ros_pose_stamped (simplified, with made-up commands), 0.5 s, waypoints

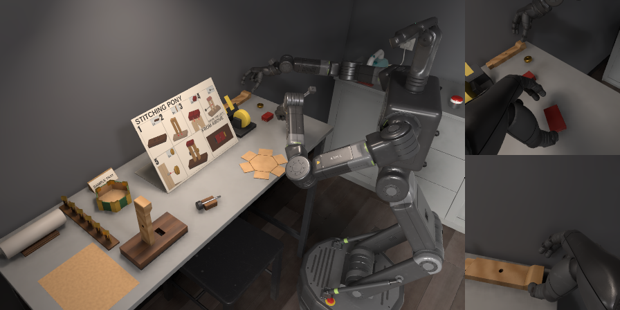R 706 -353 64, 40 44 -80, 88 -42 20, 55, tips 15 12 124, 23 82 125, 6 82 125, -10 40 66, -21 39 60. L 420 -113 68, -25 -30 -92, -77 64 0, 66, tips 15 -6 124, 23 -87 126, 6 -88 125, -10 -40 66, -21 -39 60. Base. Camera 157 1332 1000, 28 -74 -61, -93 -35 0
right_pose: {position: {x: 0.7061, y: -0.3527, z: 0.0640}, orientation: {x: -0.787, y: -0.532, z: -0.304, w: 0.077}}
right_gripper: {position: 0.0552}
right_thumb: {thumb_x: 0.0151, thumb_y: 0.0116, thumb_z: 0.1243}
right_index: {index_x: 0.0234, index_y: 0.0817, index_z: 0.1254}
right_middle: {middle_x: 0.0058, middle_y: 0.0820, middle_z: 0.1253}
right_ring: {ring_x: -0.0097, ring_y: 0.0404, ring_z: 0.0662}
right_little: {little_x: -0.0215, little_y: 0.0392, little_z: 0.0598}
left_pose: {position: {x: 0.4204, y: -0.1128, z: 0.0682}, orientation: {x: 0.417, y: -0.887, z: 0.086, w: 0.179}}
left_gripper: {position: 0.0662}
left_thumb: {thumb_x: 0.0151, thumb_y: -0.0063, thumb_z: 0.1244}
left_index: {index_x: 0.0234, index_y: -0.0874, index_z: 0.1257}
left_middle: {middle_x: 0.0058, middle_y: -0.0877, middle_z: 0.1253}
left_ring: {ring_x: -0.0100, ring_y: -0.0401, ring_z: 0.0662}
left_little: {little_x: -0.0215, little_y: -0.0390, little_z: 0.0599}
base: {forward: 0.0000, left: 0.0000, turn_left: 0.000}

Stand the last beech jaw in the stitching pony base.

right_pose: {position: {x: 0.7104, y: -0.3466, z: 0.0306}, orientation: {x: -0.787, y: -0.531, z: -0.305, w: 0.077}}
right_gripper: {position: 0.0551}
right_thumb: {thumb_x: 0.0148, thumb_y: 0.0123, thumb_z: 0.1245}
right_index: {index_x: 0.0234, index_y: 0.0818, index_z: 0.1254}
right_middle: {middle_x: 0.0058, middle_y: 0.0822, middle_z: 0.1253}
right_ring: {ring_x: -0.0098, ring_y: 0.0404, ring_z: 0.0668}
right_little: {little_x: -0.0213, little_y: 0.0393, little_z: 0.0598}
left_pose: {position: {x: 0.4176, y: -0.1173, z: 0.0387}, orientation: {x: 0.417, y: -0.889, z: 0.079, w: 0.174}}
left_thumb: {thumb_x: 0.0152, thumb_y: -0.0060, thumb_z: 0.1244}
left_middle: {middle_x: 0.0058, middle_y: -0.0878, middle_z: 0.1253}
left_ring: {ring_x: -0.0100, ring_y: -0.0401, ring_z: 0.0663}
left_little: {little_x: -0.0211, little_y: -0.0393, little_z: 0.0602}
base: {forward: 0.0000, left: 0.0002, turn_left: 0.000}
